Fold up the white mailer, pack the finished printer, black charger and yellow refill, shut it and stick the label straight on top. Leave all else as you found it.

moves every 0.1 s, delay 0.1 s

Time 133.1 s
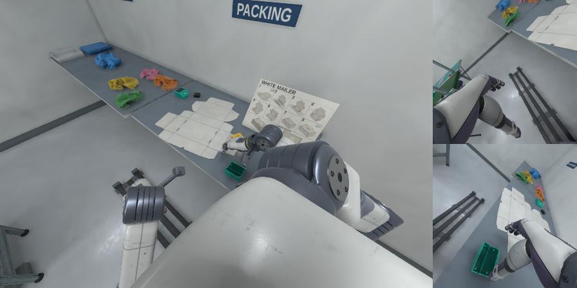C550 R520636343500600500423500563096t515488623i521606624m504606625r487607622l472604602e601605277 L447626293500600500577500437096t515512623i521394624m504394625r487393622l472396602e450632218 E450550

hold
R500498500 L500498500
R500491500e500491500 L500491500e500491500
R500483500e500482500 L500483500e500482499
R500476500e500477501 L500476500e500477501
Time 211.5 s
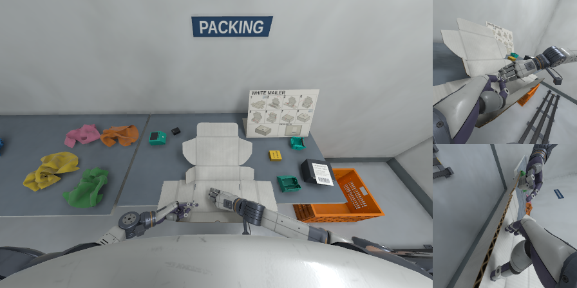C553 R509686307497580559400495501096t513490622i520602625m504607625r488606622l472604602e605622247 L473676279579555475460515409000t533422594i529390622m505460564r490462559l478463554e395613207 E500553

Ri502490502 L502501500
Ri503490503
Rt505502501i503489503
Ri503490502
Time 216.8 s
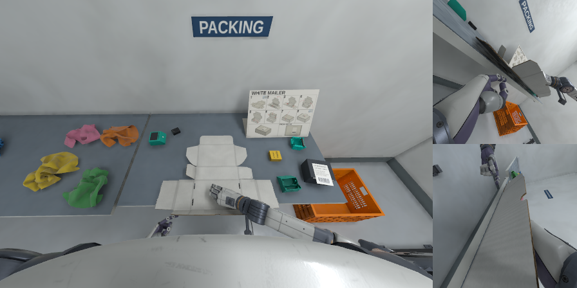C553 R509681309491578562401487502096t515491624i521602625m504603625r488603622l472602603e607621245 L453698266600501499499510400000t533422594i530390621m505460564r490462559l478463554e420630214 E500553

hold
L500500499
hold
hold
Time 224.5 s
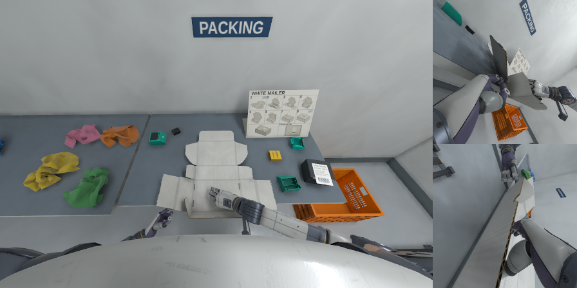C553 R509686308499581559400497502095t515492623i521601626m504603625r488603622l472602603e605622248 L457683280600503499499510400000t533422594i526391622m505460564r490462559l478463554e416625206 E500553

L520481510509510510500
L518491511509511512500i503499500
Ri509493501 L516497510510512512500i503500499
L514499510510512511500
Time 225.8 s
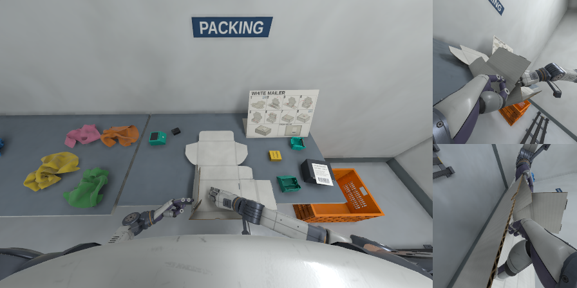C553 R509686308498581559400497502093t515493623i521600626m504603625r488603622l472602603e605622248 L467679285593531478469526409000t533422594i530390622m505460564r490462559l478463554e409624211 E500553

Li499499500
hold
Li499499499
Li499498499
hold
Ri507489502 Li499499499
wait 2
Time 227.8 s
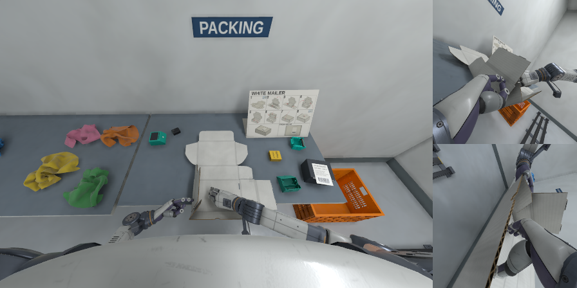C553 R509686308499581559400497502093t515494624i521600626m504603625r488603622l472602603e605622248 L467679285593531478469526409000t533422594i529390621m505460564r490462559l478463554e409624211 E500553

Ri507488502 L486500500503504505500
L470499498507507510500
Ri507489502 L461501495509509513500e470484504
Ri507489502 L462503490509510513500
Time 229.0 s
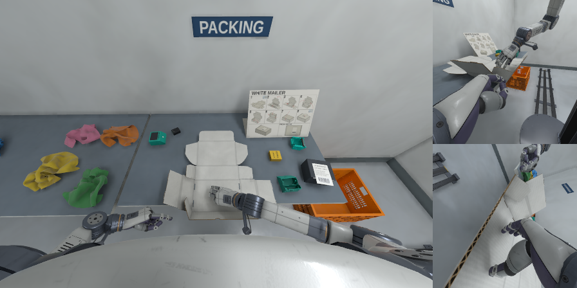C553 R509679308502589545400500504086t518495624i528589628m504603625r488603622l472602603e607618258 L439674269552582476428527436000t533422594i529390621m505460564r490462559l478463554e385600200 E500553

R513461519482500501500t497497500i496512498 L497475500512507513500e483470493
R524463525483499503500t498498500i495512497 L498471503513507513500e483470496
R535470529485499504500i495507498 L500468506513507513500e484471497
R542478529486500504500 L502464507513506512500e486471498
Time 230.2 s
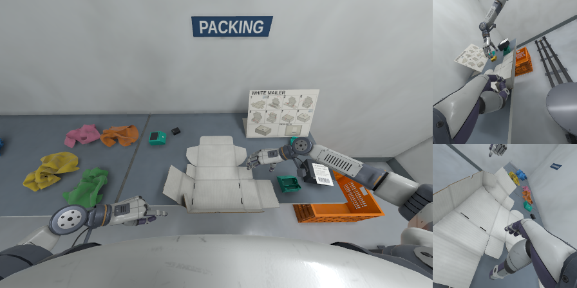C553 R559659335488599501401488510096t515491624i521603625m504603625r488603622l472602603e628588269 L439649275519598501411518458000t533422594i529390621m505460564r490462559l478463554e378582195 E500553

R527499507
R509500502
R500501500500500500500
hold
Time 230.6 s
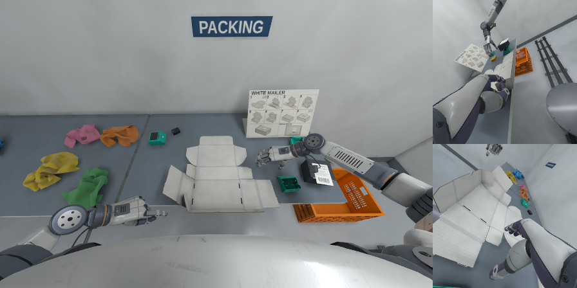C553 R566659337487599501402487512096t515491624i521603625m504603625r488603622l472602603e629587268 L439649275519598501411518458000t533422594i529390621m505460564r490462559l478463554e378583195 E500553

hold
R500500500
L501500500
hold
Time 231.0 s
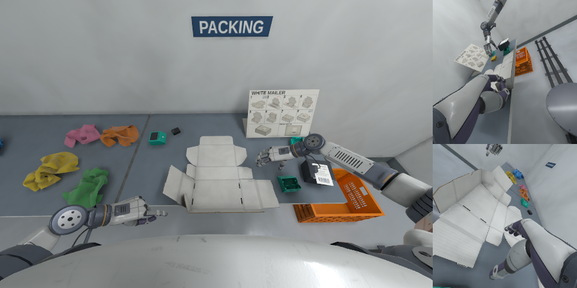C553 R566659337487599501402487512096t515491624i521603625m504603625r488603622l472602603e629587268 L439649275519598501411518458000t533422594i529390621m505460564r490462559l478463554e377583195 E500553

hold
L500500499
hold
hold
hold
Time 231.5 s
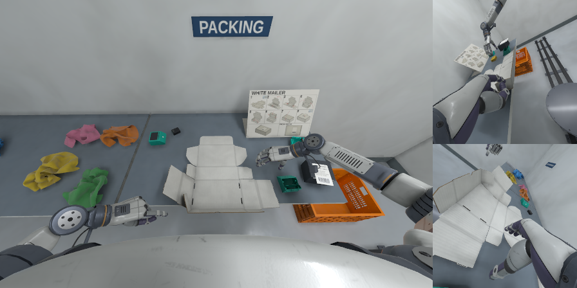C553 R566659337487599501402487512096t515491624i521603625m504603625r488603622l472602603e629587268 L439649275519598501411518458000t533422594i529390621m505460564r490462559l478463554e378582195 E500553

Lt500502503m500500501
Lt499515515i498501501m500502511r500501503l501500501
Lt494544530i495502502m500490540r500502526l502504515
Lt488570528i493506503m499459557r498474557l500494540
Lt487568516i494504502m499435547r495445559l495460552
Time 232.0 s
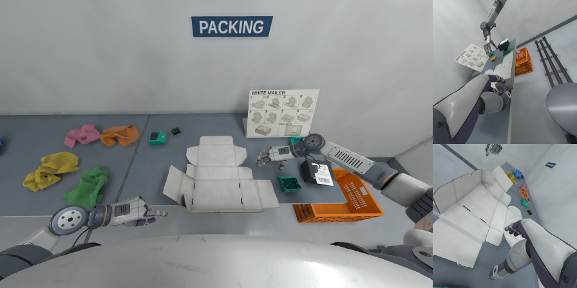C553 R566659337487599501402487512096t515491624i521603625m504603625r488603622l472602603e629587268 L439649274519598501411518458007t530447617i526391623m504459590r490466574l479467563e378582195 E500553

Lt487550501i497502501m499444522r498437536l491430533
Lt492527496r500457509l496443510
Lt496513497m500489500l496468493
Lr500488498
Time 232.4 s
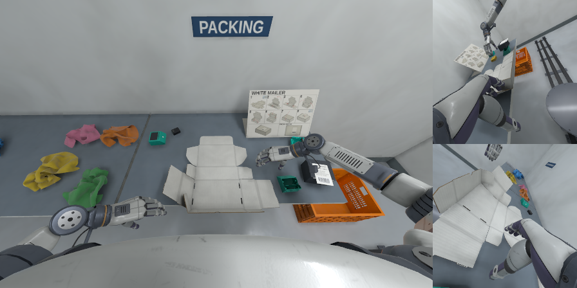C553 R566659337487599501402487512096t515491624i521603625m504603625r488603622l472602603e629587268 L439649275519598501411518458096t516509624i521394624m504397625r488403623l472403606e378582195 E500553

hold
Ll499494497
Rt505503501i500503499m500501500
Rt532522501i502514494m500508499r500503499l500501500
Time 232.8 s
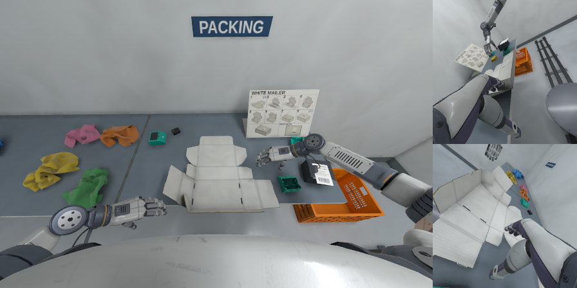C553 R566659337487599501402487512096t515491624i521603625m504603625r488603622l472602603e629587268 L439649275519598501411518458096t515512623i521394624m504394626r488394622l472398604e378582195 E500553

Rt555551489i504529483m500523496r499512496l498505498
Rt553577469i505534476m500539486r497522491l494510494
Rt519587454i504526480m501536483r496533481l491515487
Rt487568459i502515486r496529480l491517484
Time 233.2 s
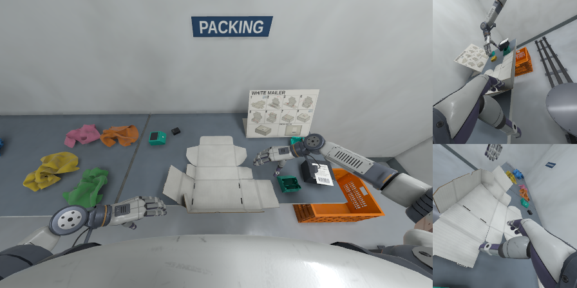C553 R566659337487599501402487512057t579565597i525635607m504640614r485626613l467611598e629587268 L439649275519598501411518458096t516512623i521394624m504394626r488393622l472395602e378582195 E500553

Rm501511491l494510489
Rt487512494i501501499m500503497
Rt496497505i502498502m500477514r500492507l499500500
Rt493489513i503487510m500420514r503446523l502478513
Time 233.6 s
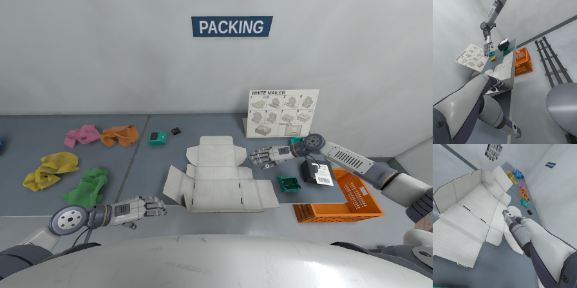C553 R566659337487599501402487512026t559602576i526638604m505649606r483644599l461619590e629587268 L439649275519598501411518458096t516512623i521394624m504394626r488393622l472395602e378582195 E500553

Rt485483516i503482513m501395475r506402499l511436509
Rt477482513i502483511m501419446r507408457l516420476
Rt481486508i501489506m501467449r502447442l512443452
Rt490493502r500488460
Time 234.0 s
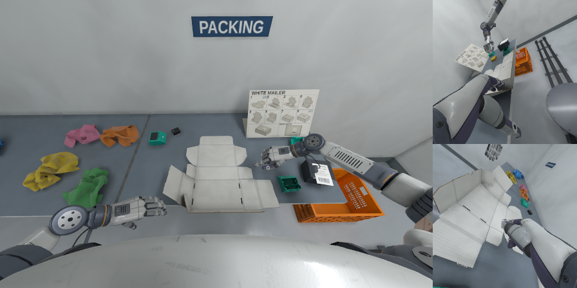C553 R566659337487599501402487512000t539584594i529615620m505540581r489540586l473543587e629587268 L439649275519598501411518458096t516512623i521394624m504394626r488393622l472395602e378582195 E500553

Rt496497500i500498500m500500493r501500485l503499483
Rt500498501i500500499m500501494r500501494l501501495
Rl501501497
Rt500499500
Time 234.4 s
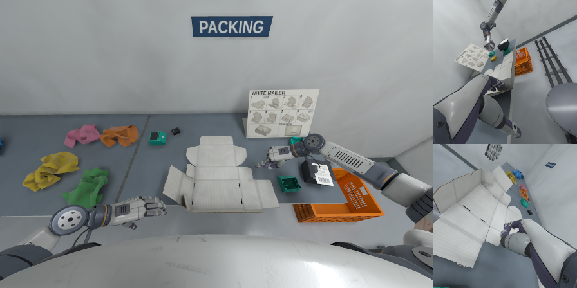C553 R566659337487599501402487512000t533579595i528607624m506540565r490538559l478537556e629587268 L439649275519598501411518458096t516512623i521394624m504394626r488393622l472395602e378582195 E500553

Rr500500499
hold
hold
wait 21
L517497510499500503500
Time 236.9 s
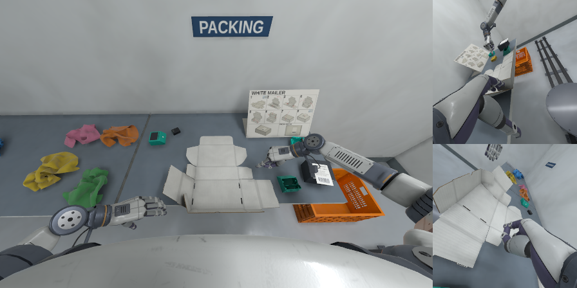C553 R566659337487599501402487512000t533578594i528607624m506540564r490538559l478538554e629587268 L439649275519598501411518458096t516512623i521394624m504394626r488393622l472395602e378582195 E500553

L533495519499499506500
L542494525499499508500
L543496525499498507500e513549539
L545497525500498506500e531563535
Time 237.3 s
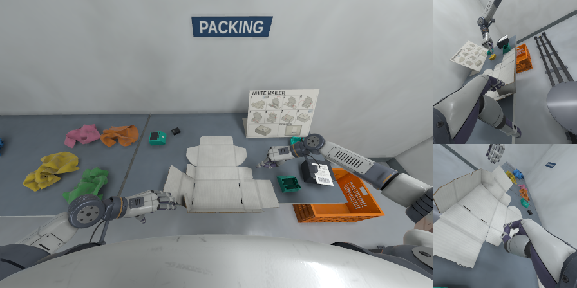C553 R566659336487599501401487512000t533578594i528607624m506540564r490538559l478538554e629587268 L454648283509600499410508457096t516512623i521394624m504394626r488393622l472395602e376595211 E500553

L548497526501497505500e543566536
L548500527501496504500e548559538
L548505528501495503500e551550535
L548512527501495501500e552541529
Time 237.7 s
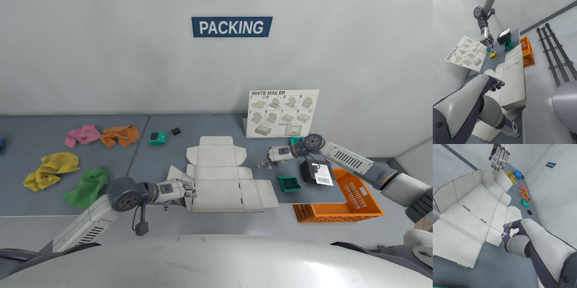C553 R566659337487599501401487512000t533578594i528607624m506540564r490538559l478538554e629587268 L471648293504600500412503453096t516512623i521394624m504394626r488393622l472395602e396620227 E500553

L546518525501494501500e551533522
L541526519501495501500e545524513
L537534512500496500500
L528542504
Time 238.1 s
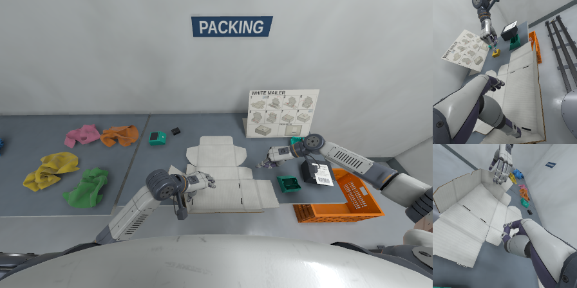C553 R565659337487599501402487512000t533578594i528607624m506540564r490538559l478538554e629587268 L489657303502600500416501446096t516512623i521394624m504394626r487393622l472395602e415631234 E500553

L519547499
L509545496501500500500
L502537495
L500529494
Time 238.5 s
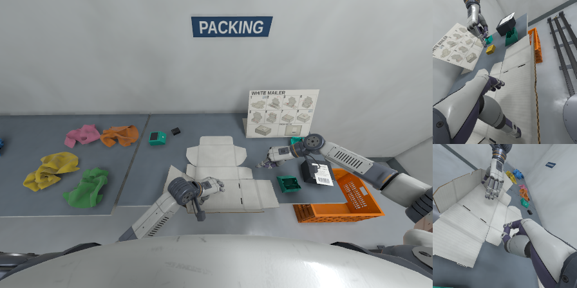C553 R566659337487599501402487512000t533578594i528607624m506540564r490538559l478538554e629587268 L496675303502600500416501445096t516512623i521394624m504394626r487393622l472395602e419632231 E500553

L499522495
L499518495
L500516496
R509509507500500503500 L500512496504500500500
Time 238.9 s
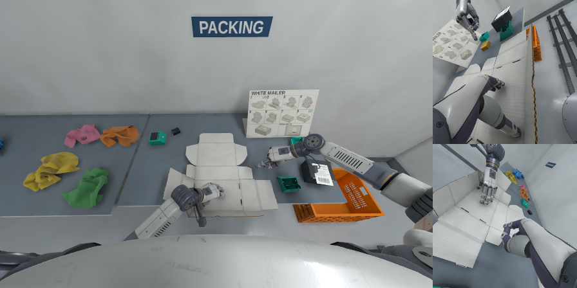C553 R566659337487599501402487512000t533578594i528607624m506540564r490538559l478538554e629587268 L496685301502600500416502445096t515512623i521394624m504394626r487393622l472395602e419632229 E500553

R520520517501500507500 L500507495509500500500
R524532522501501511500 L500504495514500501500
R521539522502501514500 L500504495516500501500
R513543517503502516500 L500503495518500501500
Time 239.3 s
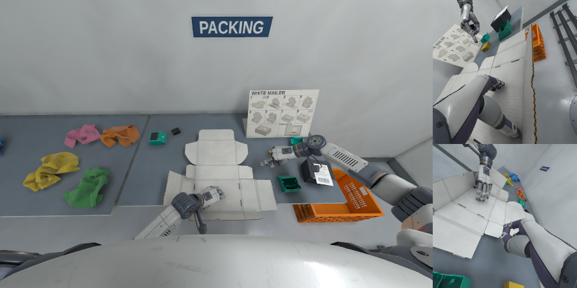C553 R572668344475597502404475512000t533578594i528607624m506540564r490538559l478538554e621597272 L496686300501599515416509446096t514513623i521394624m504394626r487393622l472395602e419631221 E500553

R502543510503503516500 L499503495519500500500
R496534503502502512500 L499503496515500500500m500499499
R496518500 L499503498508500500500t502498501
hold
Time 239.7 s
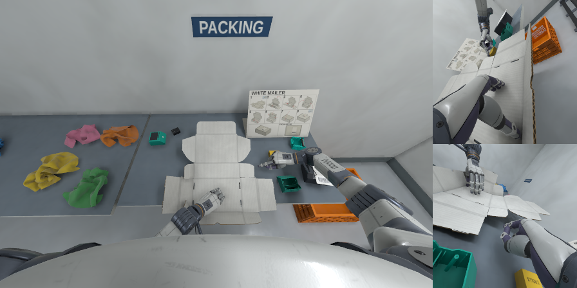C553 R573683347456590506411456514000t533578594i528607624m506540564r490538559l478538554e608608278 L497686299499593536416519449096t514513623i521394624m504393625r487393622l472395602e422629211 E500553

hold
hold
R494504498500500501500 Lt503499501m500500501
R487507496
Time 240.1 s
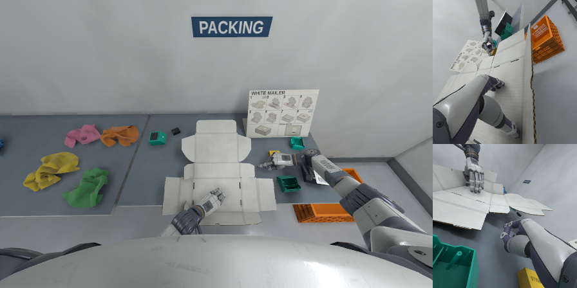C553 R572684347457590506411456513000t533578594i528607624m506540564r490538559l478538554e607608278 L497686299499593537416519449096t514513623i521394624m504393625r487393622l472395602e422629211 E500553

R482507495500499501500
R482505496500498501500 L499503501499501500500m499501500
R482504496500498500500 L498502504496504503500t504498501
R483503497500498498500 L498501507493508506500
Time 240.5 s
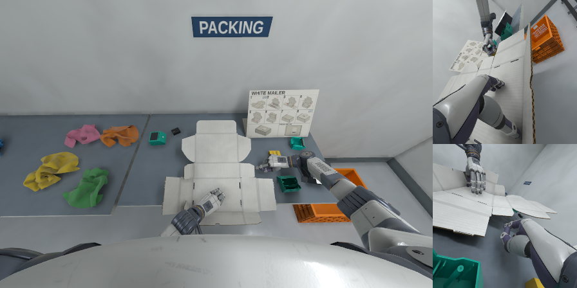C553 R565686345455589505412455512000t533578594i528607624m506540564r490538559l478538554e606610277 L497686299499593536415518450096t514513623i521394624m503393625r487393622l472395602e421630214 E500553

R490502499e503498499 L497500509492510508500
Ri500503498 L497500510492512508500t499498501m501500500
L497500511493513506500t497498501e488500540
R499499500i501504497 L497501510494514505500t496498500e488498539
